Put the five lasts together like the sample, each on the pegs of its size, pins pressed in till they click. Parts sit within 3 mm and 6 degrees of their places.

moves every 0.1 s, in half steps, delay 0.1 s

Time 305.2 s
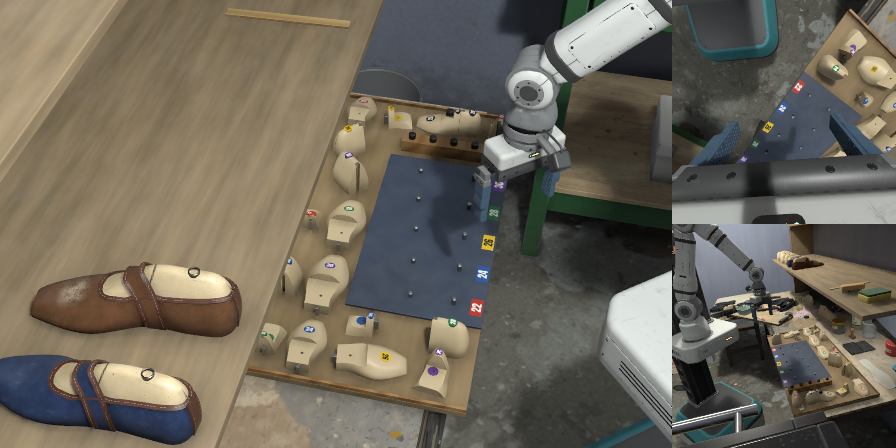C545 R563769527500600500411500454110e625646501

hold
B503500500
B512500500
B524500500
B534500500
B542500500
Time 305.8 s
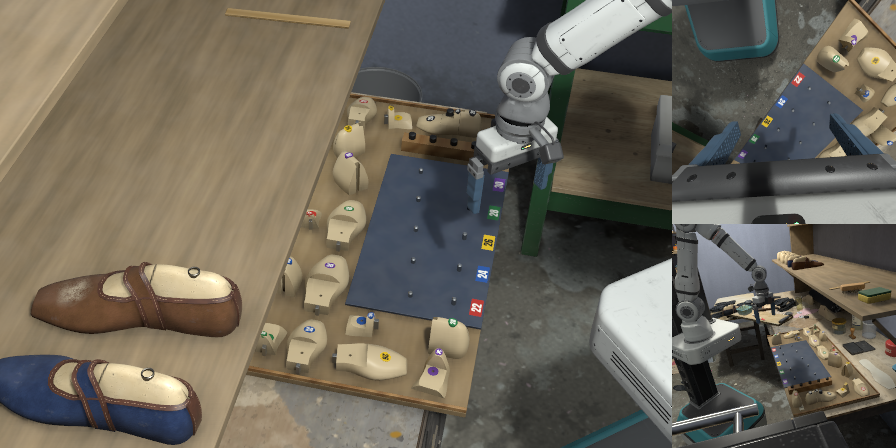C545 R558769537500600500411500454110e621646509

B546500500
B546500500
B543500500
B537500501
B527500501
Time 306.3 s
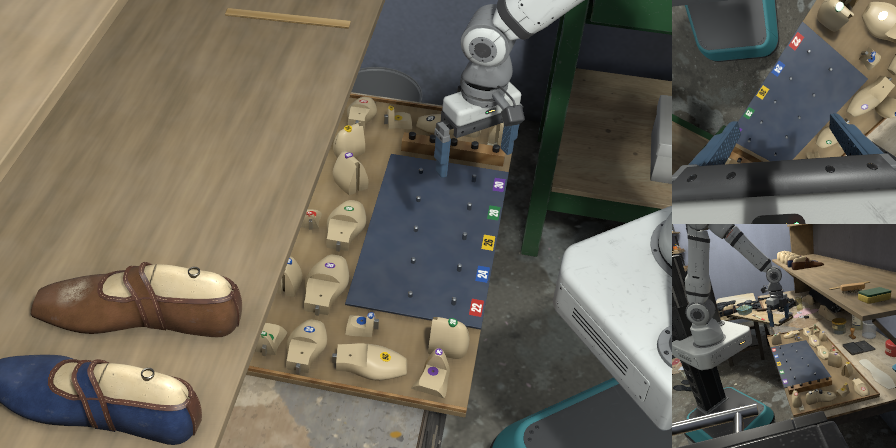C545 R548770557500600500411500454110e611646529

B515500501
hold
hold
hold
B500500500
hold
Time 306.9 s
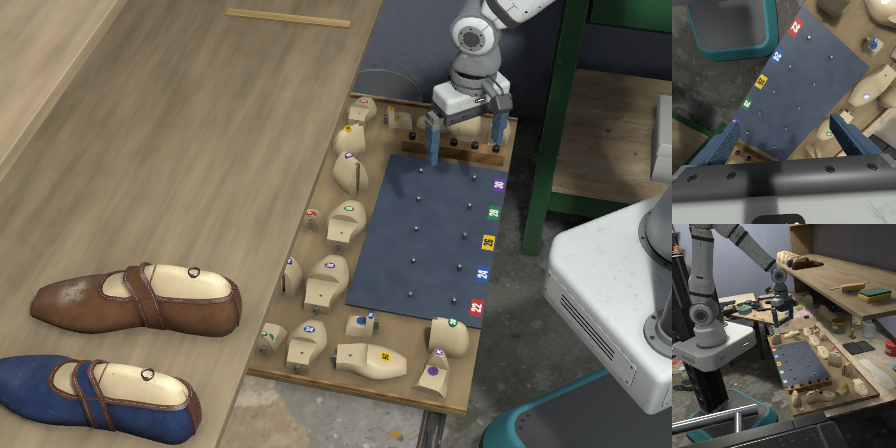C545 R547769559500600500411500454110e609646532

R500498500
hold
Re508508497
hold
Re512514495
Re512514495
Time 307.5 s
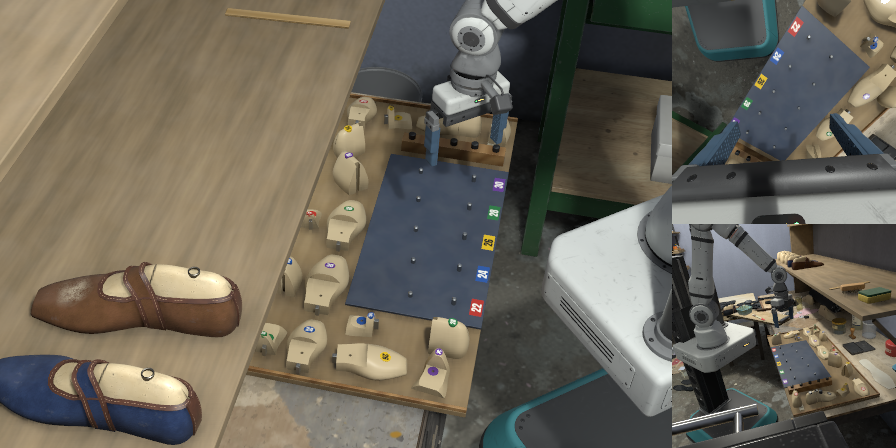C545 R547769558500600500411500454110e611648532

Re515518495
Re514518493
Re517520493
Re517522493
Re518526492
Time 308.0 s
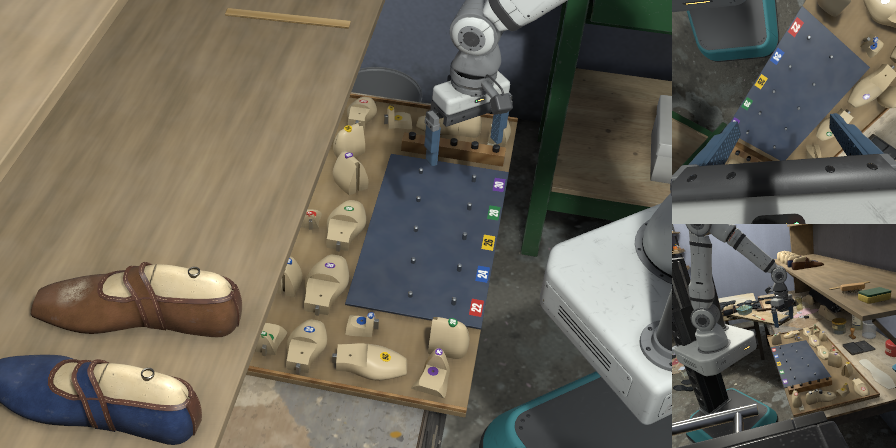C545 R547769558500600500411500454110e615653530

Re518528492
Re521530492
Re521532492
Re521534492
Re521536492
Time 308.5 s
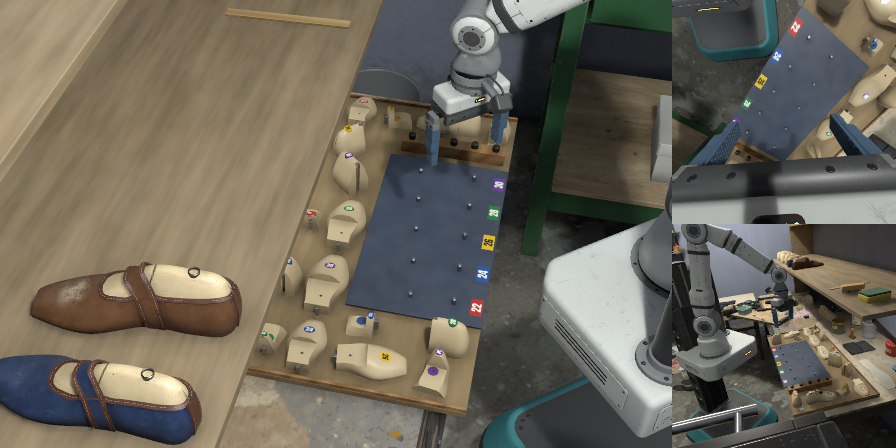C545 R547769558500600500411500454110e620661528

Re521538492
Re519540493
Re518540492
Re517540493
Re517540493
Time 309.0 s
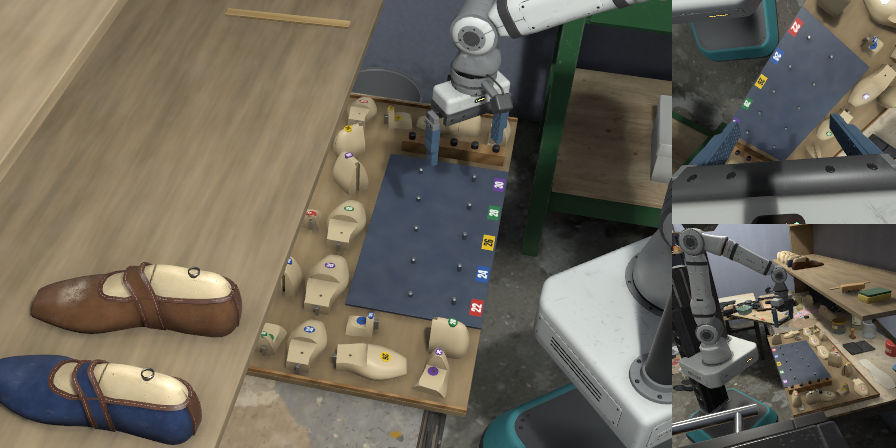C545 R547769558500600501411500454110e625671526

Re515540495
R498500499e514540493
Re512542495
R500500500e512542495
Re512542495
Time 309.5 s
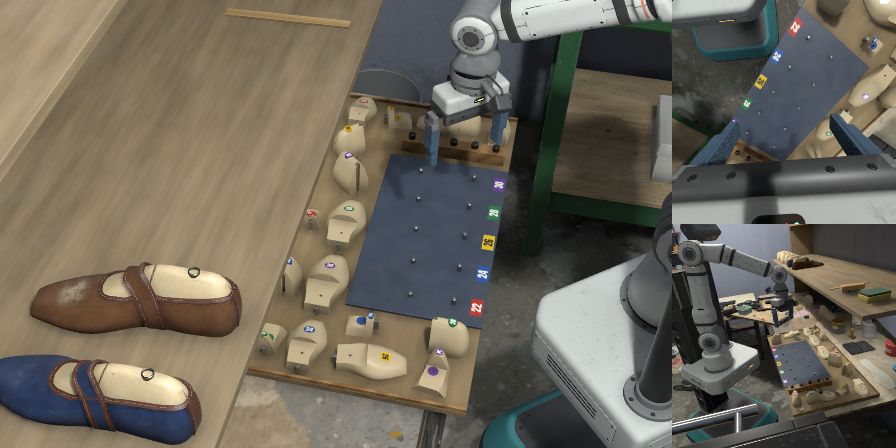C545 R547769558500600501411500454110e629682524

Re510542495
Re510542495
Re508542497
Re508542497
Re505542497
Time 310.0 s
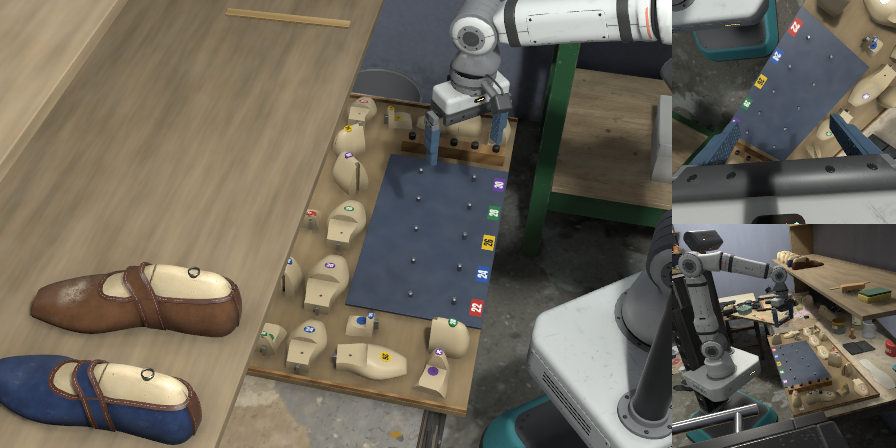C545 R547769558500600501411500454110e632693523

Re504542498
Re504542498
Re504542498
Re503542500
Re501542498
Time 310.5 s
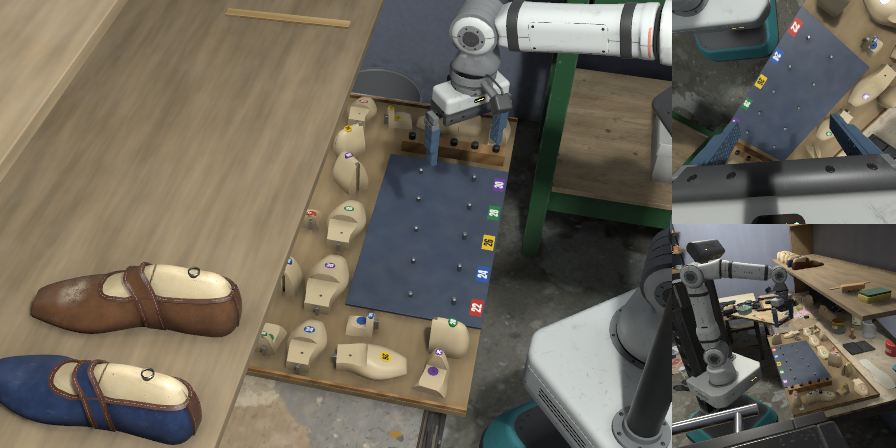C545 R547769558500600501411500454110e633704522

Re500542500
Re500542500
Re499542502
Re497542500
R497502500e496542502
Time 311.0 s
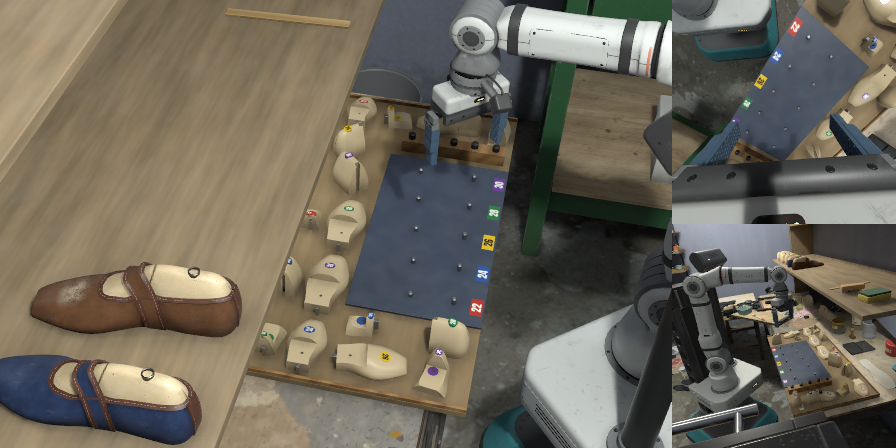C545 R547769558500600501411500455110e633715522

Re496542502
Re496542502
Re496540502
Re496536502
Re496530502
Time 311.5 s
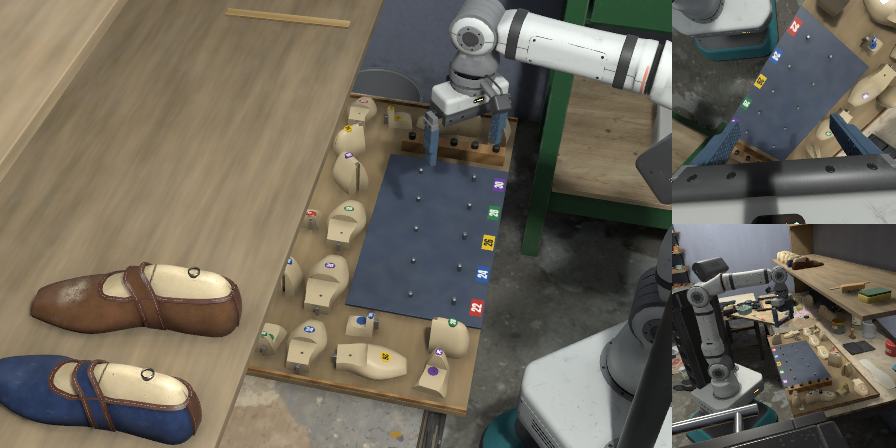C545 R547769558500600501411500455110e632725523

Re496526502
Re496524502
Re496520502
Re496518502
hold
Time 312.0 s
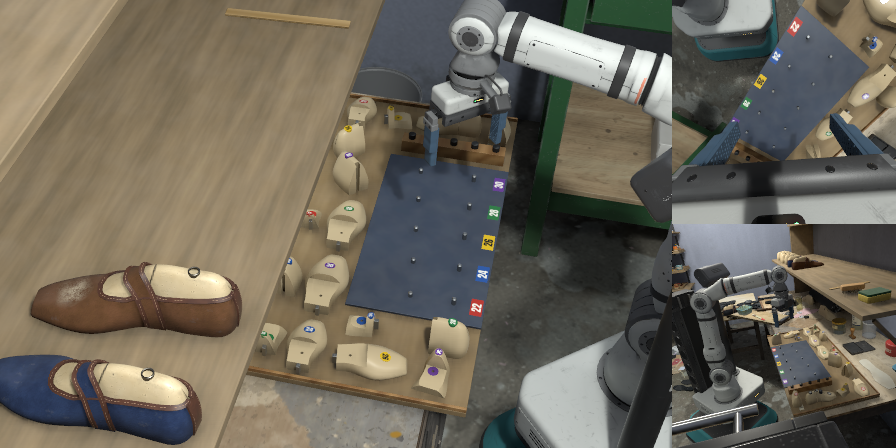C545 R547769558500600501411501455110e631731523

Re497514500
hold
R500502500
Re500506500
hold
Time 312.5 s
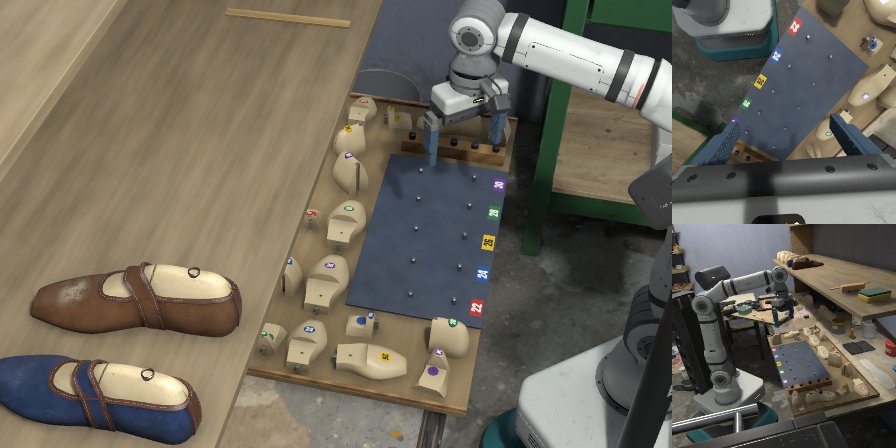C545 R547769558500600501411501455110e630733523

hold
hold
hold
R489510485500486500460
R477522469500472500460
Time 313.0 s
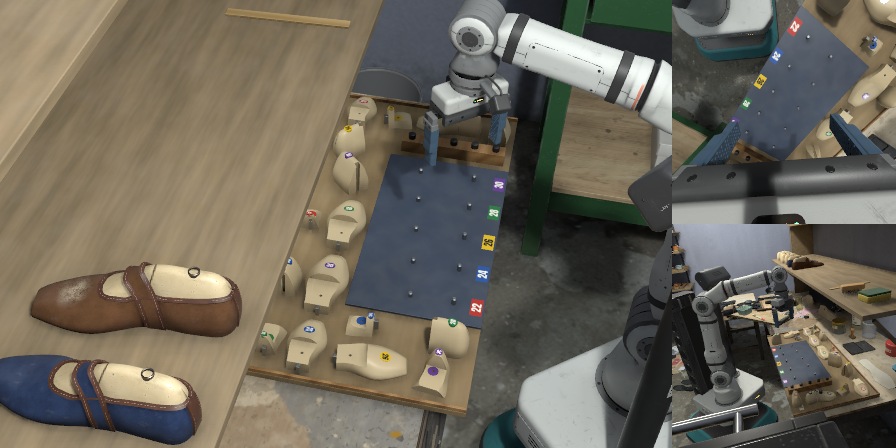C545 R546770557500600501412500452107e630734523

R465534456500450500460
R460538449500430500460
R457540446500416500468
R460536449500410500500
R464534453499406502500
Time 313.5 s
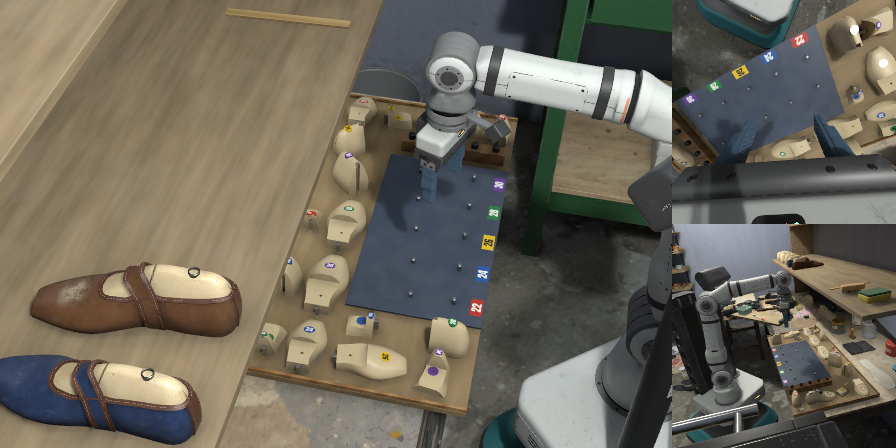C545 R536779545500600501458501409062e626734524

R466532457499404502500
R468532458500404500500
R468530458500404500500
R471528461500404500500
R469528462500402500500
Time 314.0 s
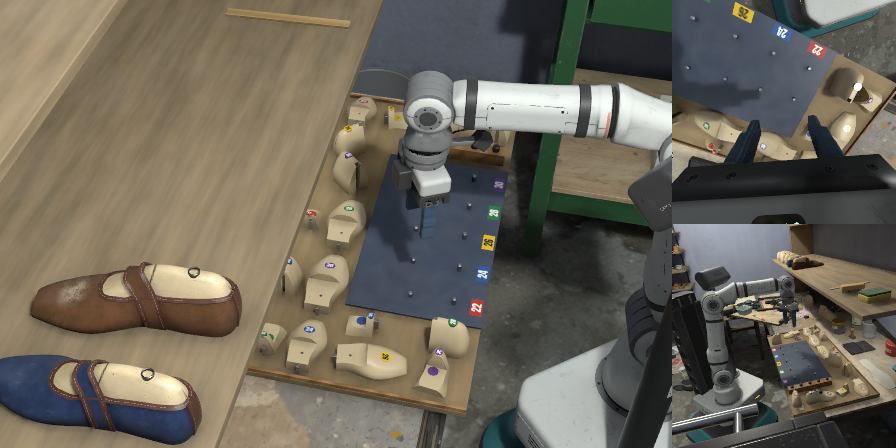C545 R527787533500600501543501410057e620735524

R471528461500402500500
R471528461498402499500
R472526462497402500500
R471528464499402502500
R471528461499402502500
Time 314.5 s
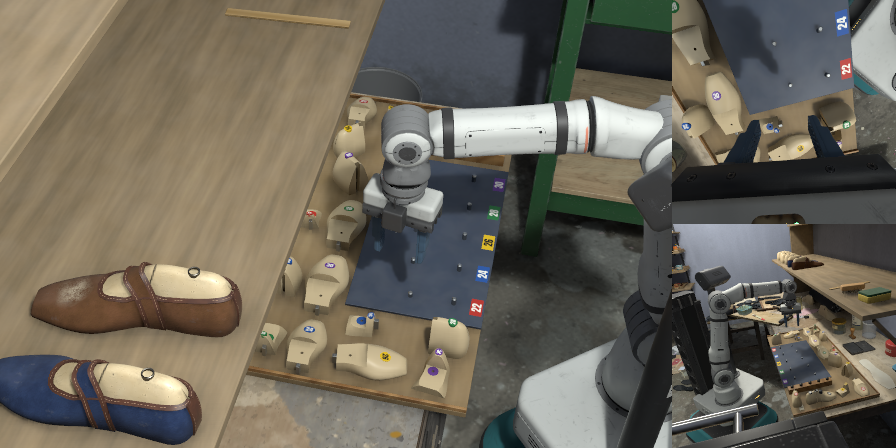C545 R520795523500600500597500477057e613736522

R471528461500402500500
R468528461500402500500
R469528459499404502500
R468532458499404502500
R467532455499404502500
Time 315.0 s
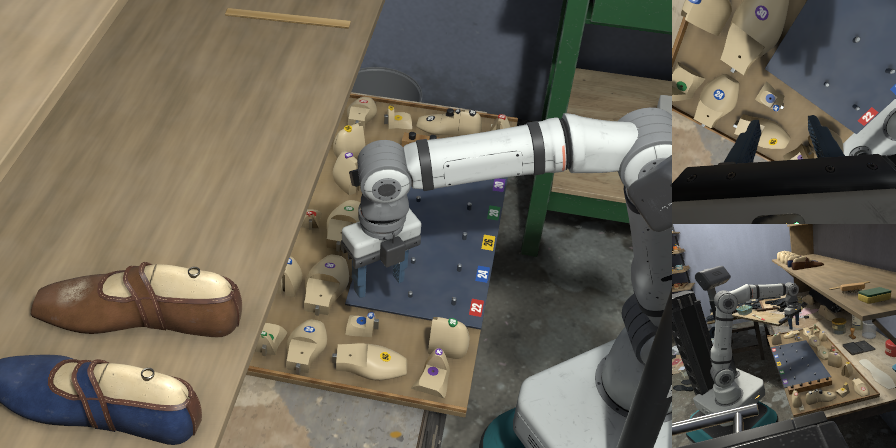C545 R512803513500600500580500560057e604738520

R463536451500406500500
R460536449500412500500
R461538450500424500500
R466534454499438502500
R472526462499458502500
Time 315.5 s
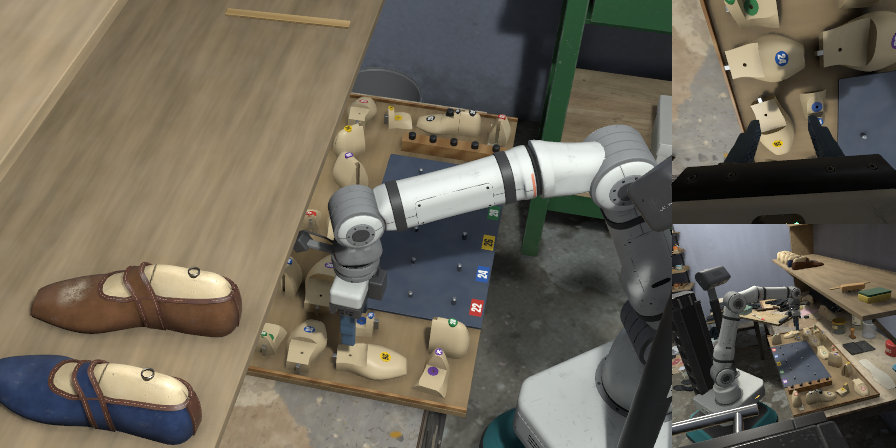C545 R502812500501600501518499598057e593743515

R478518473499474502500
R488510487
hold
R500500500500500500500
hold
R502504501
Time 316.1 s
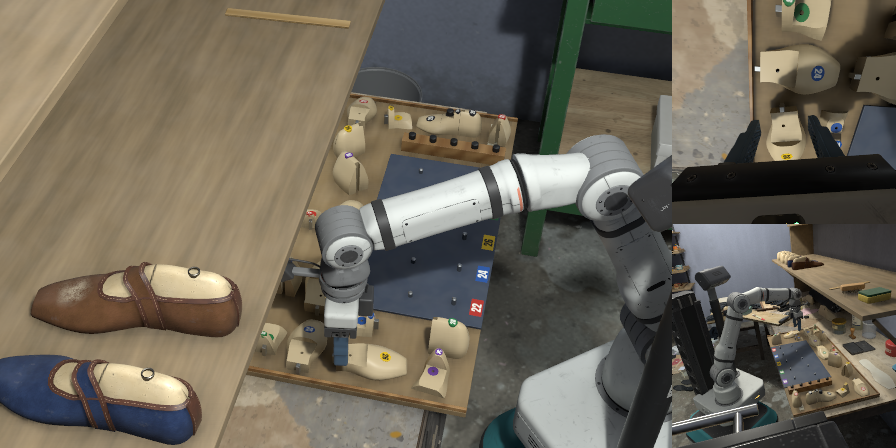C545 R499815496500600500506500600057e590744514

R502524501
R500544500
R500546500
R500532500
R500518500
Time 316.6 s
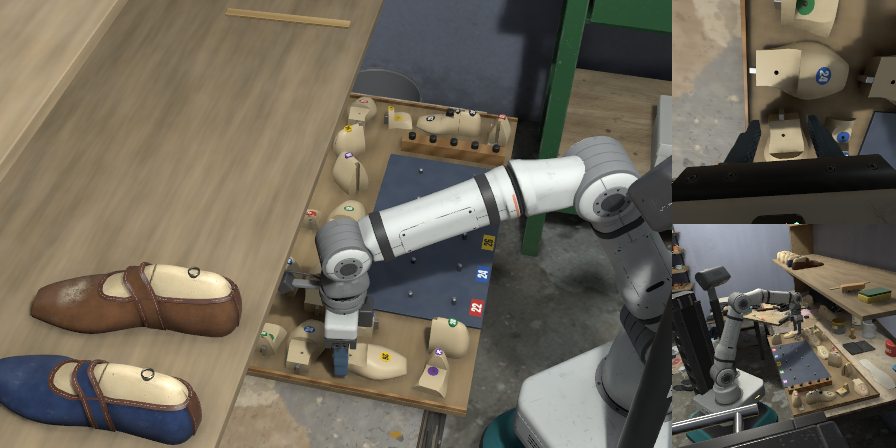C545 R499823496500600500506500600057e588745514

R500510500
hold
hold
R499500502500500500460
R500500500500500500460
R500500500500500500460
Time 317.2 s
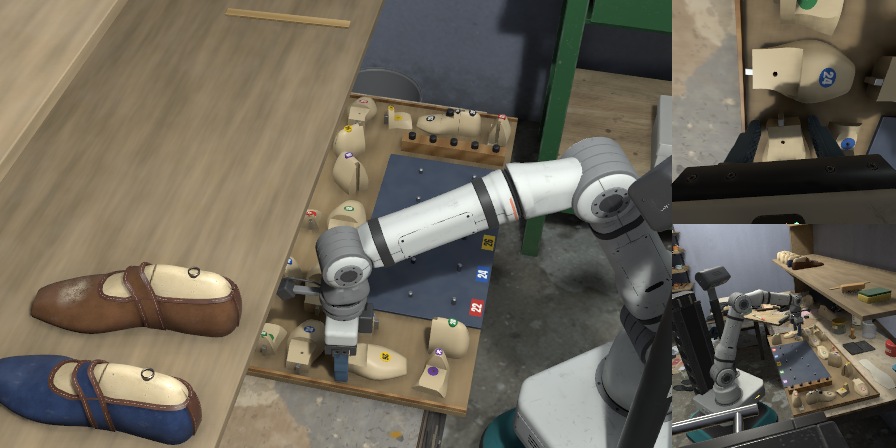C545 R499825496500600500506500600057e588745514

R500498500500500500460
R500498500500500500460
R500500500500500500490
R500500500500500500490
R500500500500500500490
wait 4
R503478503
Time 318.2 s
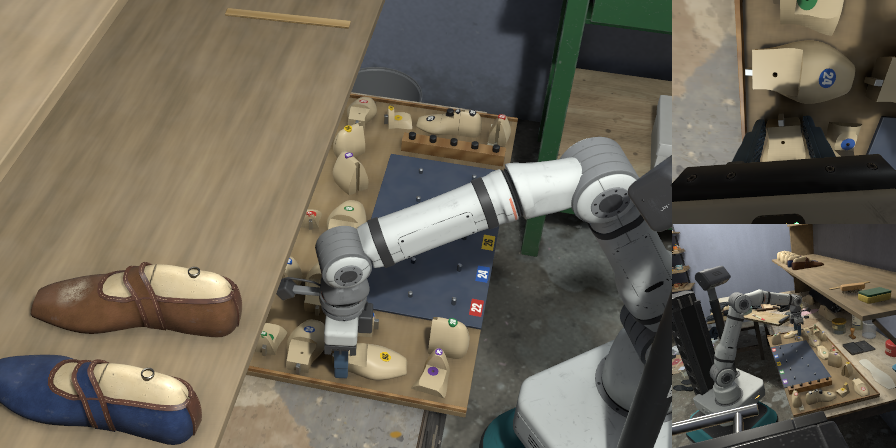C545 R499825496500600500506500600045e588745514

R506456508500504500500
R517440526500522500500
R530440545500542500500
R539450558500562500500
R542468564501574498500
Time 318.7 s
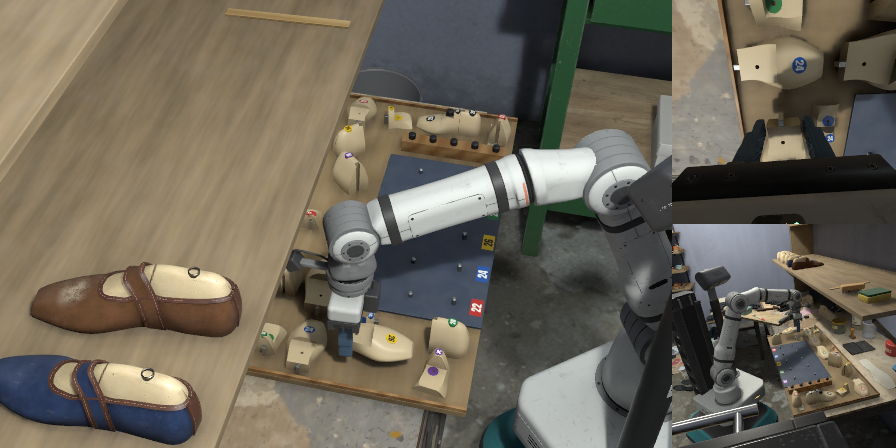C545 R504812505499600500534500594045e596741517

R540486564501582498500
R539492561501586498500
R539496558500588500500
R536498556500590500500
R536502553501590498500
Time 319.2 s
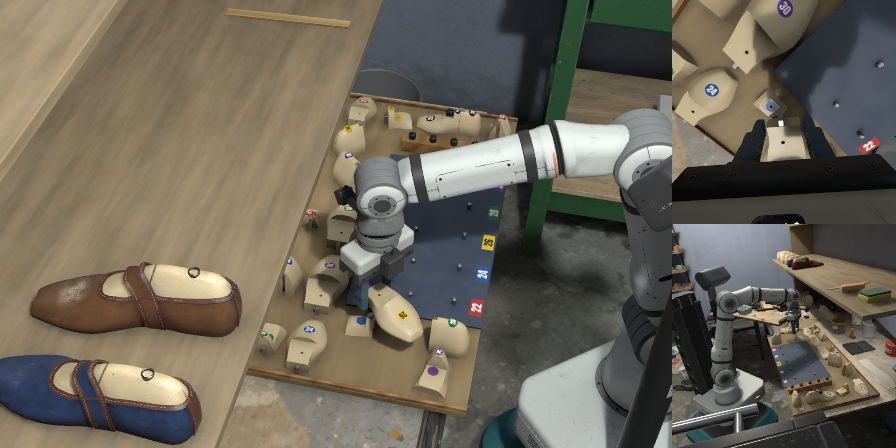C545 R514810519500600500586500551045e607737522

R534504552501590498500
R534504552500592500500
R533504550500592500500
R533506550500590500500
R533508550501590498500
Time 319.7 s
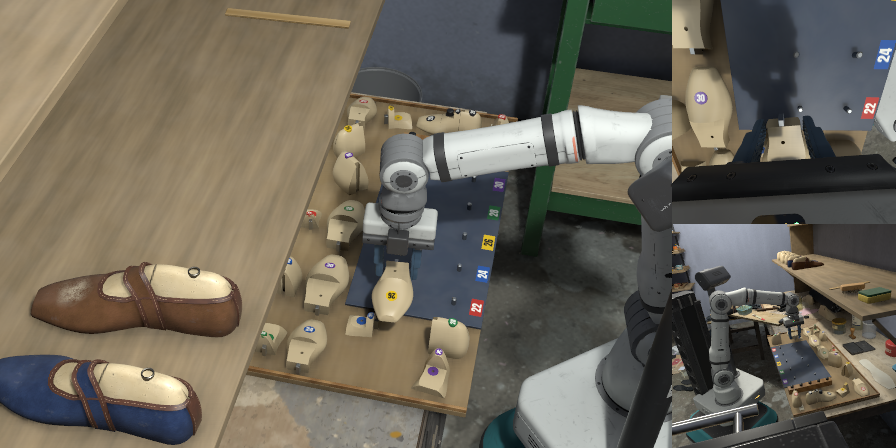C545 R523811533500600501596500470045e615736524

R534510552501592498500
R536510553500590500500
R537510554500588500500
R539512556500588500500
R539514558500586500500
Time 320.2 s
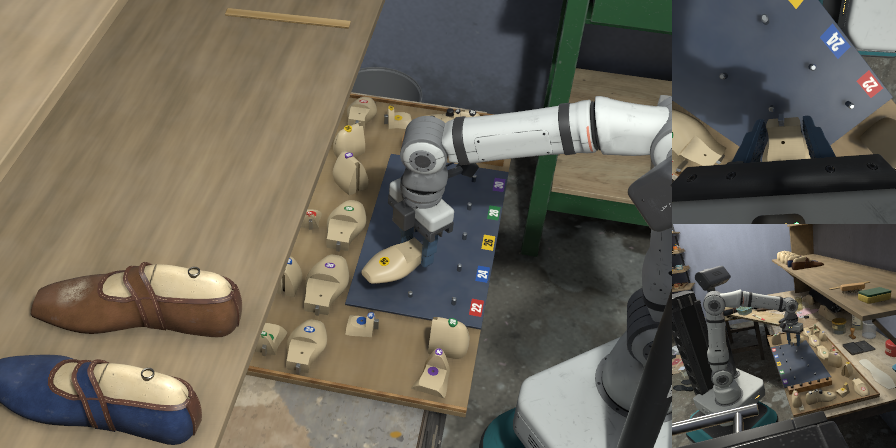C545 R532814547500600501544500410045e621735525

R541514563502580501500
R539516561503568500500
R537516554501554498500
R530512542500536500500
R519506530500520500500
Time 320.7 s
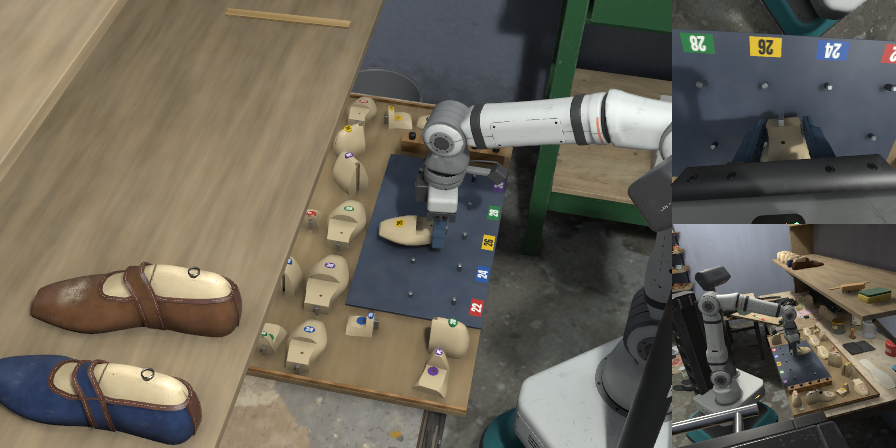C545 R542818562501600501483501401045e625734526

R510502516500508500500
hold
hold
hold
R498504499
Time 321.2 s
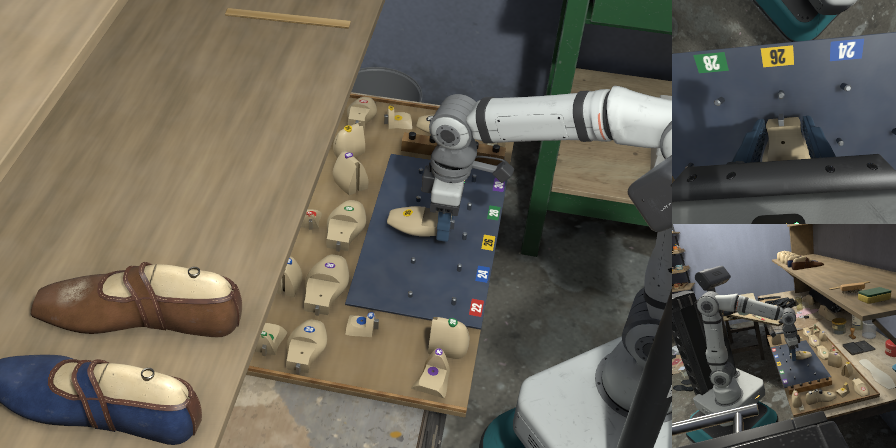C545 R544819565501600501477501403045e625734526

R498510499500498500500
R500512500
R500512500
hold
hold
